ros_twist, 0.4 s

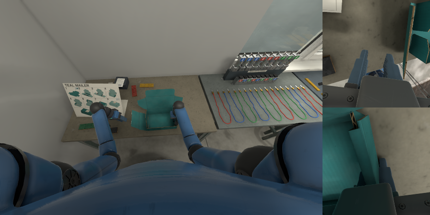R 488 -150 15, 0 0 -100, 2 -100 0, 13. L 475 262 104, 6 -43 -90, -20 -89 41, 30. Base. Camera 98 -5 858, 53 -4 -85, -7 -100 0

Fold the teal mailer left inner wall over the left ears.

right_twist: {linear: {x: 0.000, y: 0.000, z: 0.000}, angular: {x: 0.00, y: 0.00, z: 0.00}}
right_gripper: {position: 0.000}
left_twist: {linear: {x: 0.011, y: -0.074, z: -0.067}, angular: {x: -0.14, y: 0.27, z: 0.36}}
left_gripper: {position: 0.030}
cmd_vel: {linear: {x: 0.000, y: 0.000}, angular: {z: 0.000}}
